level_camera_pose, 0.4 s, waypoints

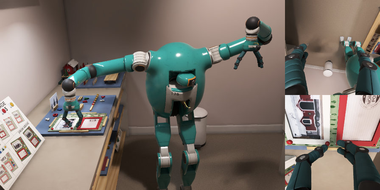R -414 687 1377, 0 100 0, 100 0 6, 23, tips 0 -21 145, 12 19 146, -12 20 146. L 587 410 1490, 0 100 0, -99 0 -13, 126, tips 0 75 145, 12 -74 147, -12 -74 147. Base. Camera 745, -1 35 93, 100 3 0
R396672594500600500600500506023t500500500i500500500m500500500 L647602623500600500401500487126t500500500i500500500m500500500 B500500500

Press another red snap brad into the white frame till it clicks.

R398675595500600500600500506023
